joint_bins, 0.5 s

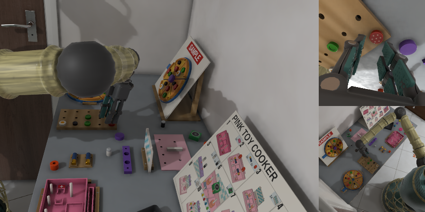R joints 112 43 59 109 -66 -82 -133, 644 -193 54, -30 -4 -95, 16 -99 -1, 35. Torso joints 530. Camera 280 -1102 683, 47 73 -50, 87 -48 11

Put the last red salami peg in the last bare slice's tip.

125 128 125 128 125 132 128 79 128
